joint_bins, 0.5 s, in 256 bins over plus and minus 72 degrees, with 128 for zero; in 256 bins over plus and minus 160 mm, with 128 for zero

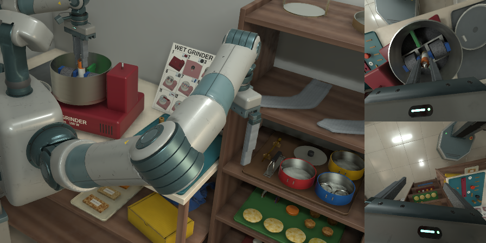R joints -2 121 29 108 -51 102 -149, 400 -451 386, 0 0 -100, 0 100 0, 128. L joints 131 74 -107 121 -69 104 -117, 430 426 240, 0 0 -100, -26 97 0, 26. Torso joints 625. Base. Camera -260 -1080 1012, 54 66 -53, 80 -60 7

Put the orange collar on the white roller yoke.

128 128 128 128 128 128 128 255 131 126 130 125 131 132 128 74 128 128 128 128
